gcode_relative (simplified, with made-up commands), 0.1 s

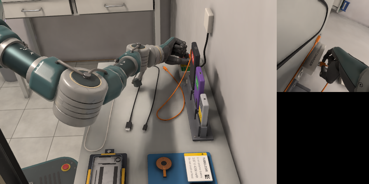R 667 -154 53, 89 -34 -31, 34 94 -5, 3, tips 13 34 106, 19 60 110, 6 45 63, -10 44 55, -22 42 50. Base. Camera 253 -897 597, 22 75 -63, 94 -33 -6

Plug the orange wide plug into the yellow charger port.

G91 G1 X0.0 Y0.0 Z0.0 A0.0 B0.0 C0.0 S0.0
M100 (thumb) 0.2 1.7 -1.6
M100 (index) 0.3 -1.5 -2.0
